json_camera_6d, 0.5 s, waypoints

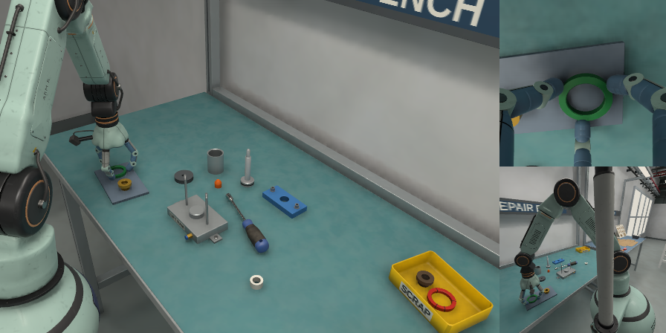R -379 8 1253, -3 83 56, 10 -55 83, 51, tips 0 -30 146, 31 18 146, -30 17 146. Base. Camera 1591, 3 -83 -55
{"arm": {"position": [-0.379, 0.008, 1.253], "rotation": [-0.995, -0.075, 0.064, 0.095, -0.552, 0.828], "gripper": 0.051, "thumb": [0.000, -0.030, 0.146], "index": [0.031, 0.018, 0.146], "middle": [-0.030, 0.017, 0.146]}, "base": [0.000, 0.000, 0.000]}

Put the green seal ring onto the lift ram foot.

{"arm": {"position": [-0.377, -0.019, 1.232], "rotation": [-0.995, -0.075, 0.064, 0.095, -0.548, 0.831], "gripper": 0.035, "thumb": [0.000, -0.024, 0.144], "index": [0.022, 0.012, 0.143], "middle": [-0.020, 0.012, 0.143]}, "base": [0.000, 0.000, 0.000]}
